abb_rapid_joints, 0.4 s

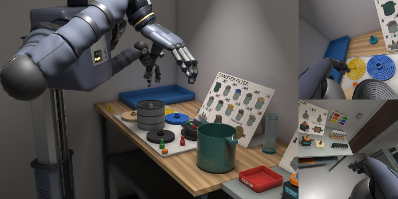R joints 75 68 -43 129 -105 99 -127, 448 -278 1361, 0 0 -100, 100 0 0, 96, tips 15 -12 123, 21 106 124, 4 106 125, -13 107 122, -28 104 102. L joints -34 13 70 127 20 -88 32, 128 613 1093, 0 -1 -100, -17 -98 1, 80, tips 15 1 124, 23 -92 126, 6 -95 125, -10 -40 67, -21 -39 60. Torso joints 923. Base. Camera 667 -1116 1578, -29 91 -31, 95 31 -1
T_ROB_R: MoveAbsJ [74.9,67.7,-42.9,129.1,-105.4,98.7,-127.5], vmax, fine, tool0;
T_ROB_R: g_MoveTo 96.0;
T_ROB_R: Set_thumb [14.9,-12.0,123.1];
T_ROB_R: Set_index [21.1,105.6,124.2];
T_ROB_R: Set_middle [3.9,106.3,125.3];
T_ROB_R: Set_ring [-12.5,106.7,121.6];
T_ROB_R: Set_little [-28.1,104.4,102.2];
T_ROB_L: MoveAbsJ [-33.9,12.7,69.7,127.3,20.4,-88.1,32.3], vmax, fine, tool0;
T_ROB_L: g_MoveTo 80.1;
T_ROB_L: Set_thumb [15.3,1.5,124.3];
T_ROB_L: Set_index [23.2,-91.8,125.6];
T_ROB_L: Set_middle [5.8,-95.5,125.3];
T_ROB_L: Set_ring [-10.1,-39.8,66.5];
T_ROB_L: Set_little [-21.0,-39.2,60.0];
Set_torso [922.9];
Set_base [0.0,0.0,0.0];

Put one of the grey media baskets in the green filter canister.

T_ROB_R: MoveAbsJ [74.9,67.6,-42.9,129.1,-105.5,98.8,-127.5], vmax, fine, tool0;
T_ROB_L: MoveAbsJ [-36.1,5.8,63.8,124.2,19.9,-77.2,25.9], vmax, fine, tool0;
T_ROB_L: g_MoveTo 44.3;
T_ROB_L: Set_thumb [15.3,-18.3,124.4];
T_ROB_L: Set_index [23.9,-74.8,125.7];
T_ROB_L: Set_middle [5.8,-75.9,125.3];
T_ROB_L: Set_ring [-10.1,-39.9,66.4];
T_ROB_L: Set_little [-21.0,-39.0,60.0];
